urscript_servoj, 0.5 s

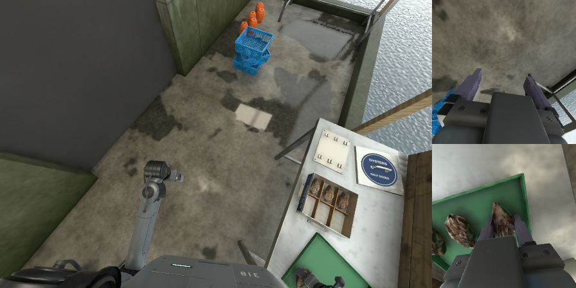R joints -15 84 -97 114 25 -28 -53, -71 -428 24, 0 0 -100, 75 67 0, 44. L joints -22 1 -2 123 4 -101 -2, 304 246 109, 0 0 -100, 0 -100 0, 94. Torso joints 614. Base. Camera 216 6 872, 37 4 -93, 10 -100 0
servoj([-0.2605, 1.4648, -1.6891, 1.9910, 0.4295, -0.4874, -0.9285]) # right
rq_move(135) # right
servoj([-0.3788, 0.0234, -0.0262, 2.1382, 0.0643, -1.7594, -0.0302]) # left
rq_move(0) # left
set_torso([0.614])
set_base([0.000, 0.000, 0.0000])

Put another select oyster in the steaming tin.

servoj([-0.2817, 1.5615, -1.7002, 2.1044, 0.4687, -0.4916, -0.9467]) # right
rq_move(158) # right
